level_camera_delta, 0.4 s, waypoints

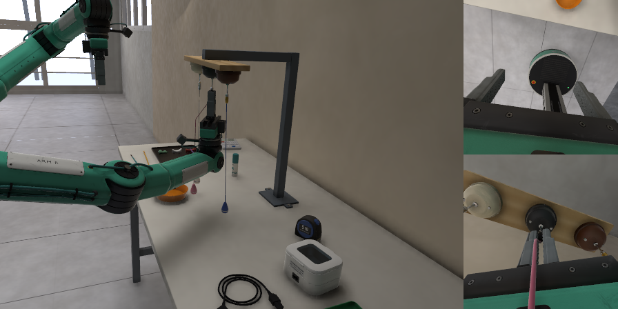R -51 170 1064, -1 -100 0, -12 0 -99, 8. L -404 148 1128, 0 100 0, 39 0 -92, 110. Camera 548, 2 32 95, 100 -5 0

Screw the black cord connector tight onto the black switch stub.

R500500500500500500492 L500500500500500500500
